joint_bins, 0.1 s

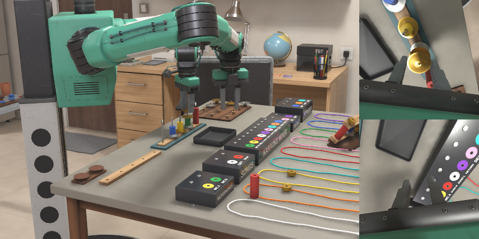R joints 109 43 -113 115 -81 75 -23, 505 -176 151, 0 0 -100, 100 0 0, 34. L joints 93 24 -102 124 87 -80 121, 392 42 94, 0 0 -100, -35 94 0, 45. Torso joints 588. Base. Camera 156 -1776 569, 11 96 -27, 99 -12 -2

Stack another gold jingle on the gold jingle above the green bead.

128 128 128 128 128 128 128 78 126 128 126 127 125 129 128 81 128 128 128 128
